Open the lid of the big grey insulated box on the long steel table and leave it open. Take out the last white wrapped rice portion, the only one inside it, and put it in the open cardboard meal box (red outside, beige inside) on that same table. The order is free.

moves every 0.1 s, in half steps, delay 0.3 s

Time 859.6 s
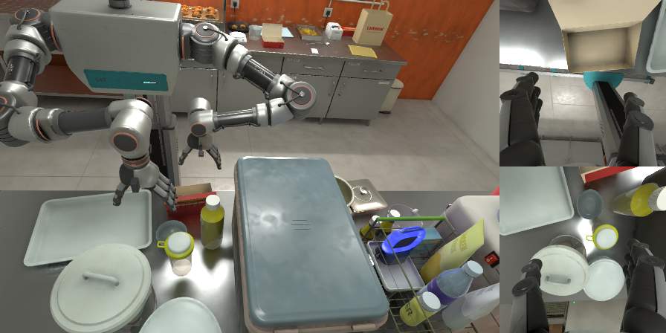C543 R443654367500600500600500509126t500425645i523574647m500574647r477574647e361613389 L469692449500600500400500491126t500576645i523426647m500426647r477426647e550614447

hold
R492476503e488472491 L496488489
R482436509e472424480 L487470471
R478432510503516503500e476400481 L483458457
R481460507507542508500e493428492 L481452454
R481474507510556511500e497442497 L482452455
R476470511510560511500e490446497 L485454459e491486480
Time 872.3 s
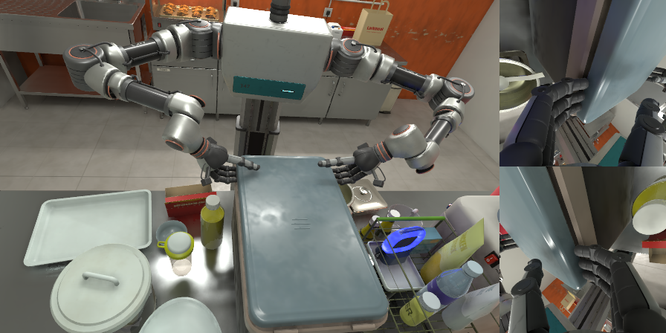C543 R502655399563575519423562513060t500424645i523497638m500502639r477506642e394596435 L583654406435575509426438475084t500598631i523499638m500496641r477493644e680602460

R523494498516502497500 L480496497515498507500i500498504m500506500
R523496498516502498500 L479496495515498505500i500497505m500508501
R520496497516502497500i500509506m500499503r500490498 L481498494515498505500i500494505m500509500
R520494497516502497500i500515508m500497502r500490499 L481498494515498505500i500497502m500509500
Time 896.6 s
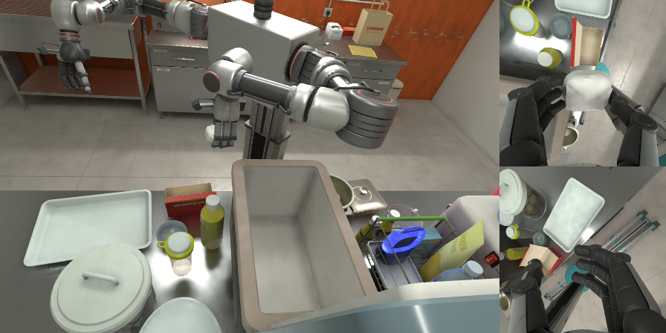C543 R360635470505589456420530552056t500424645i523498639m500497639r477488636e377590579 L486632420485598509480488597069t500546645i523463647m500460646r477465647e562573366

L443530531491572512500e436522510
L440552530496572508500e436536510
L444572528499572504500
L459588521501568502500
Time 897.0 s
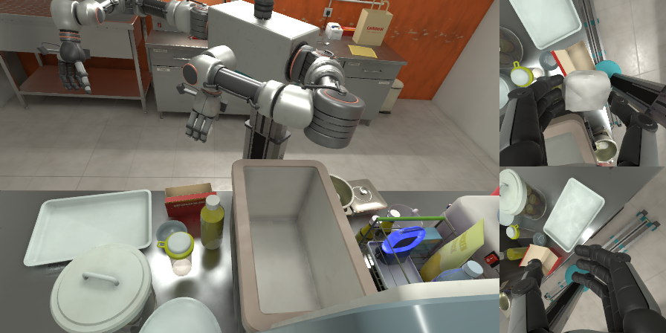C543 R360634470504589455420530552056t500424645i523498639m500497639r477488636e377590579 L472635427480597511534496594069t500546645i523463647m500460646r477465647e546576367

L474600511501564502500
L489604504501564502500
L498596501501564502500
L502560499500540500500
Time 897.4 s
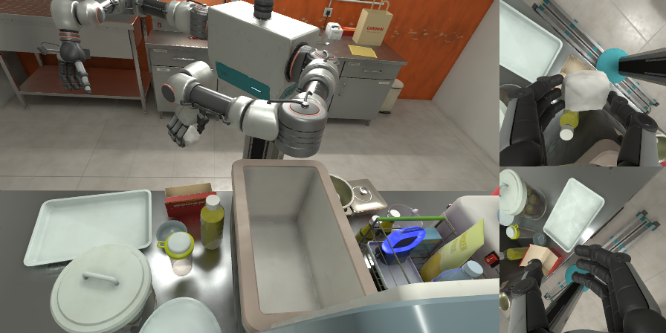C543 R360635470504589455420530552056t500424645i523498639m500497639r477488636e377590579 L461649434485597519577500563069t500546645i523463647m500460646r477466647e532587369

L500520500500514500500
hold
hold
hold
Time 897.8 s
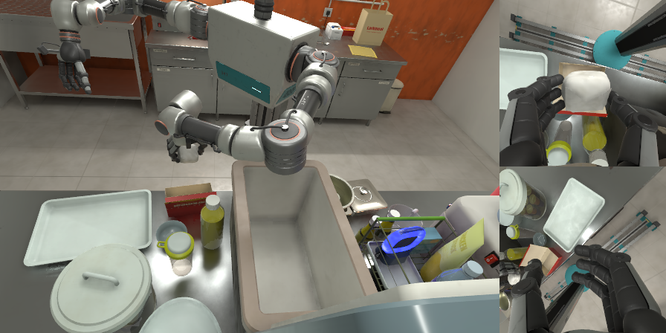C543 R360634469504589456420530552056t500424645i523498639m500497639r477488636e377590579 L459668434494597524596499526069t500546645i523463647m500460646r477466647e528600371

hold
L500526500487500498500
L498554501475500494500e449488522
L497564503469500492500e440494528
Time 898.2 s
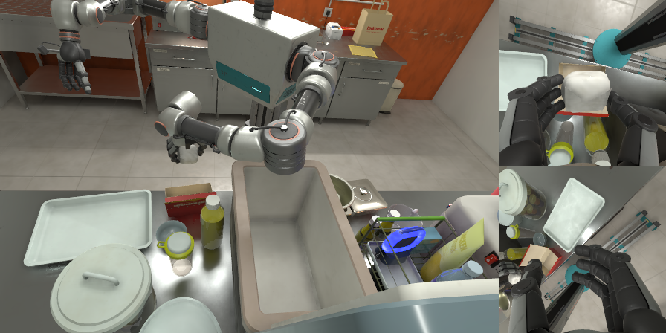C543 R360634470505589455420530552056t500424645i523498639m500497639r477488636e377590579 L459669434494597524597500525069t500546645i523463647m500460646r477466647e528600371

L497564503468500492500e439506532
L499564503468500492500e439512537
L500564500470500494500e438508541
L501564502470500494500e436514548
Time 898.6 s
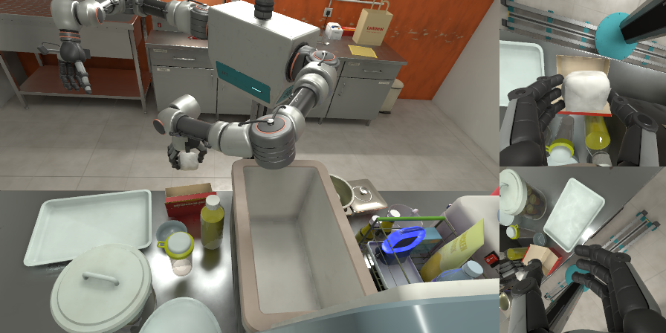C543 R360634470504589455420530552056t500424645i523498639m500497639r477488636e377590579 L459678434498600509597500525069t500546645i523463647m500460646r477466647e520600374

L499564503469500492500
L499564503469500492500
L499568503472500493500
L501578502482500496500
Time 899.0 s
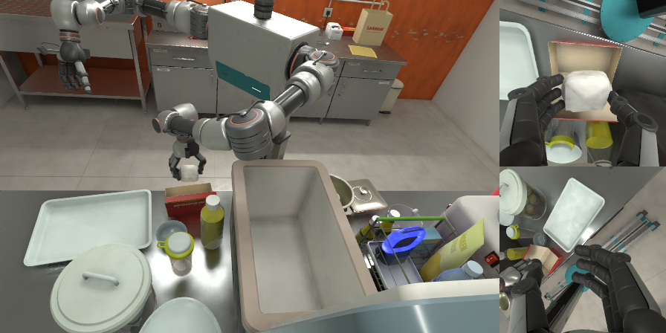C543 R360634469504589456420530552056t500424645i523498639m500497639r477488636e377590579 L459693434504599486597500526069t500546645i523463647m500460646r477466647e506603383

L500588500
L502586499
L502574499
L500560500
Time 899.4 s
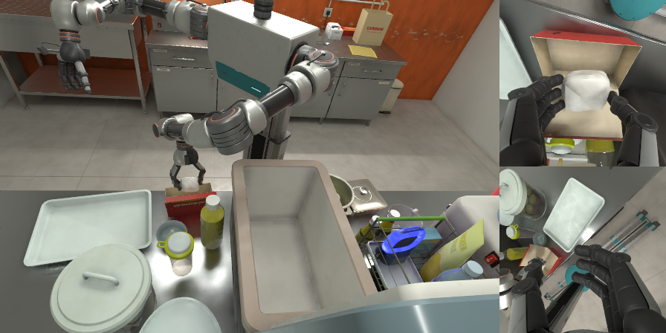C543 R360635470505589455420530552056t500424645i523498639m500497639r477488636e377590579 L459709434509594467597500526069t500546645i523463647m500460646r477466647e496611395

L499546503
L501532502
L500520500
L500512500
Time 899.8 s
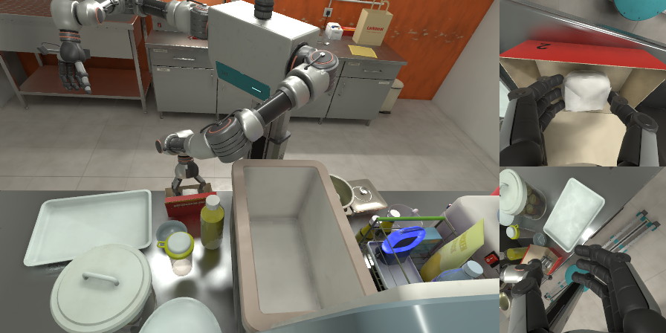C543 R360634469504589455420530552056t500424645i523498639m500497639r477488636e377590579 L459725433509594467597500526069t500546645i523463647m500460646r477466647e495622400

L500506500
Lt500493500i500504500
Lm500505500
hold
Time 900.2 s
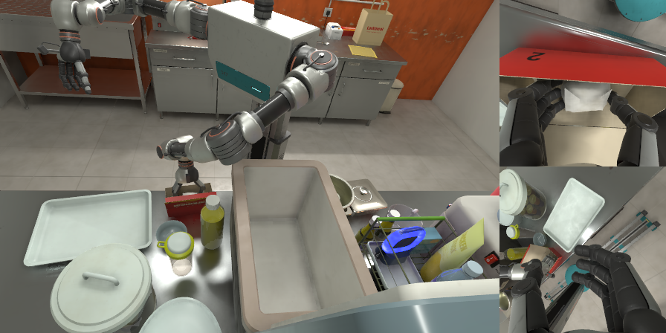C543 R360634470505589455420530552056t500424645i523498639m500497639r477488636e377590579 L459731433509594467597500526069t500546645i523463647m500460646r477466647e495626401

hold
Lt500494500i500502500m500503500r500501500
Lt500501500i500494500m500496500r500492500
Lt500508500i500485500m500489500r500483500
Lt500511500i500482500m500487500r500480500
Lm500489500
hold
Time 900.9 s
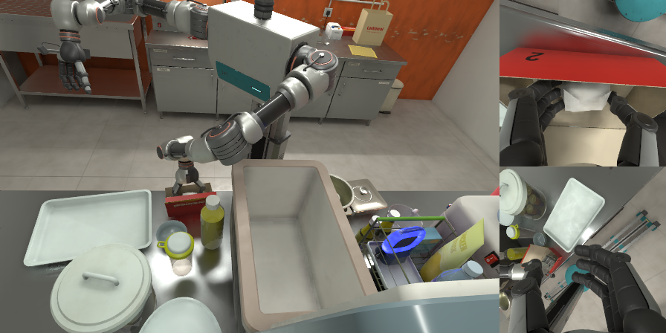C543 R360634470505589455420530552056t500424645i523498639m500497639r477488636e377590579 L459731433509594467597500526070t500546645i523463647m500458647r477465647e496626401

hold
hold
hold
hold
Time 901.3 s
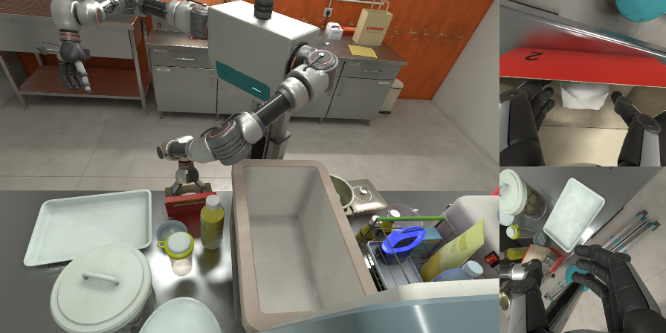C543 R360634470505589455420530552056t500424645i523498639m500497639r477488636e377590579 L459731434509594467597500526092t500555645i523446647m500446647r477446647e496626401

L500494500
L500484500
L500466500
L500448500
L500430500
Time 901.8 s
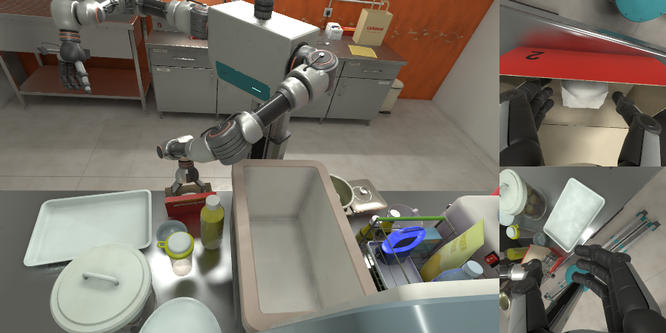C543 R360634470505589455420530552056t500424645i523498639m500497639r477488636e377590579 L459730434509594467597500526094t500557645i523445647m500445647r477445647e496625401

L499414498
L499412498507500502500
L501424497518500504500
L501436497527500505500
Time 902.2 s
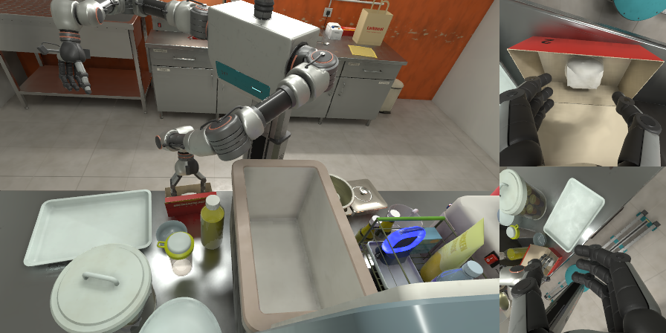C543 R360634470505589455420530552056t500424645i523498639m500497639r477488636e377590579 L459717433508594467597500526094t500557645i523445647m500445647r477445647e495618398

L502442495530500506500
L501442496531500508500
L501442496532498508500
L501442496532498506500
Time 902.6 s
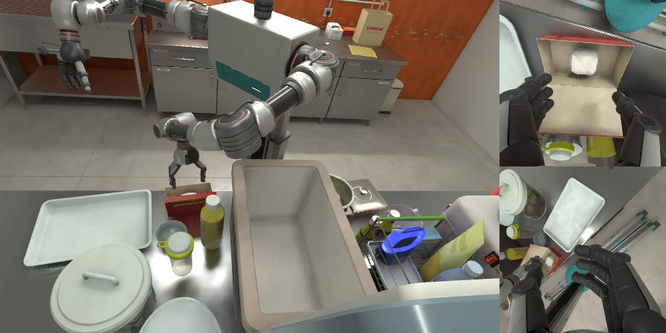C543 R360634470505589455420530552056t500424645i523498639m500497639r477488636e377590579 L459701434505598481597500525094t500557645i523445647m500445647r477445647e501607388

L501442496530500506500
L501444497531500508500
L501444496531500508500
L501456497523500505500
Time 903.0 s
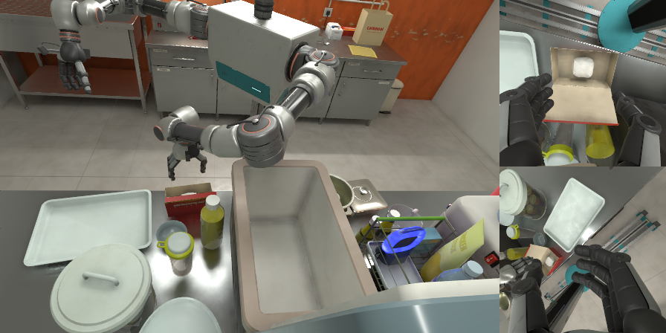C543 R360634470505589455420530552056t500424645i523498639m500497639r477488636e377590579 L459688433499600504597500526094t500557645i523445647m500445647r477445647e515603377

L500480500511500502500
L498496501
hold
hold
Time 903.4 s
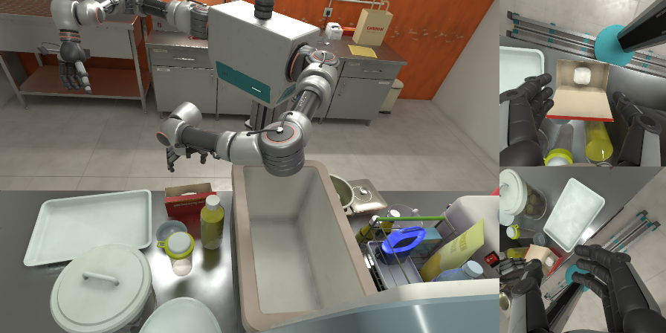C543 R360634469504589455420530552056t500424645i523498639m500497639r477488636e377590579 L459677433494597523597500526094t500557645i523445647m500445647r477445647e527602371

hold
L502502499
L503502501
hold
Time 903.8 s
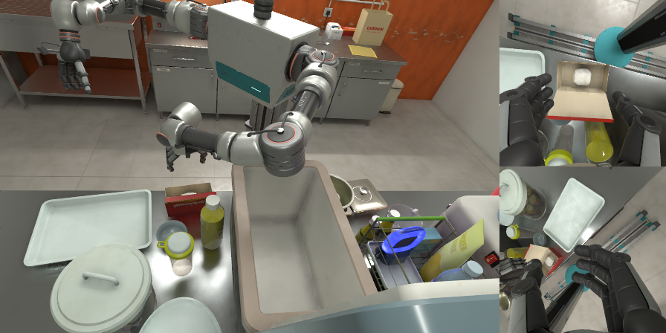C543 R360635470505589455420530552056t500424645i523498639m500497639r477488636e377590579 L459677433494597523597500526094t500557645i523445647m500445647r477445647e528603371

hold
hold
hold
hold
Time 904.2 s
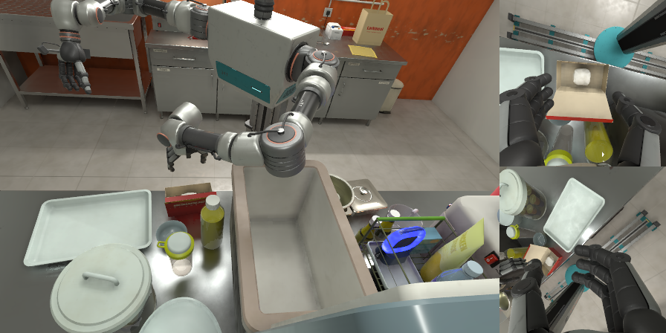C543 R360634470505589455420530552056t500424645i523498639m500497639r477488636e377590579 L459677433494597523597500526094t500557645i523445647m500445647r477445647e528603371

hold
hold
hold
hold
